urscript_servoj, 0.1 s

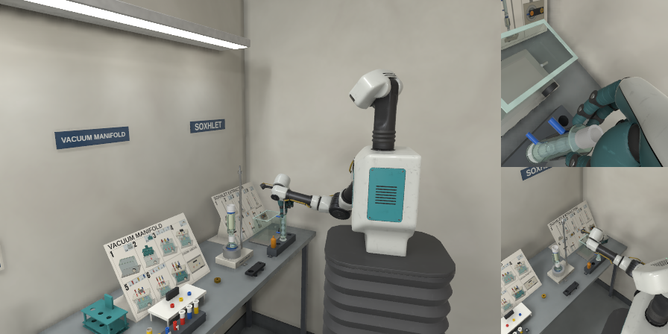R joints 16 42 82 4 -95 79, 410 -608 188, -1 0 -100, 0 -100 0, 28, tips 15 23 124, 25 66 126, 5 66 125, -10 41 60, -21 40 54. Torso joints 455. Base. Camera 90 1046 766, 28 -94 -19, -96 -29 -1
servoj([0.2856, 0.7311, 1.4247, 0.0625, -1.6560, 1.3784])
rq_move(182)
set_thumb([0.015, 0.023, 0.124])
set_index([0.025, 0.066, 0.126])
set_middle([0.005, 0.066, 0.125])
set_ring([-0.010, 0.041, 0.060])
set_little([-0.021, 0.040, 0.054])
set_torso([0.455])
set_base([0.000, 0.000, 0.0000])

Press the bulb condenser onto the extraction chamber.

servoj([0.3039, 0.7707, 1.4852, 0.0988, -1.7303, 1.3675])
rq_move(222)
set_thumb([0.019, 0.053, 0.114])
set_index([0.022, 0.050, 0.120])
set_middle([0.005, 0.054, 0.120])
set_ring([-0.010, 0.042, 0.057])
set_little([-0.021, 0.041, 0.052])
set_base([0.000, 0.000, -0.0001])
